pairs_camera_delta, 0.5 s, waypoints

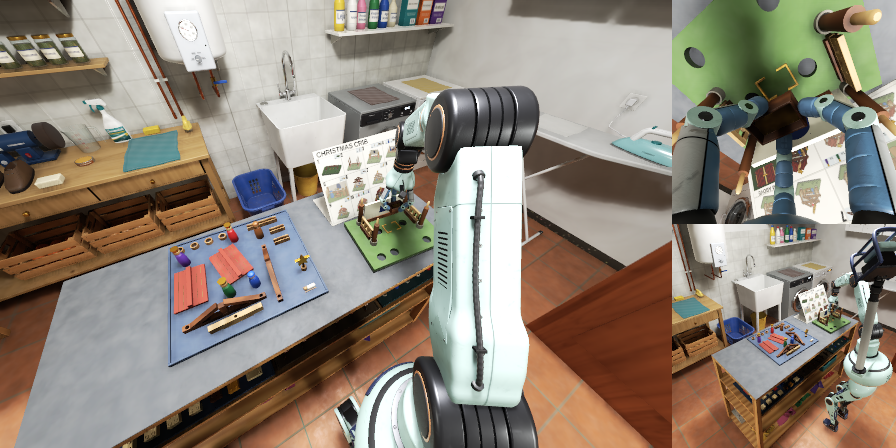R 206 -67 796, 0 70 72, -79 -44 43, 35, tips 0 -26 146, 21 12 145, -23 14 146. Base. Camera 684, 0 -69 -73

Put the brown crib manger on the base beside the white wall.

position x=+4 y=+59 z=+65 rotation rx=+0.2 ry=+0.1 rz=-0.5 grip=-15 thumb thumb_x=+0 thumb_y=+6 thumb_z=-2 index index_x=-3 index_y=-2 index_z=-1 middle middle_x=+5 middle_y=-7 middle_z=-2 | base forward=+0 left=+0 turn_left=+0.0
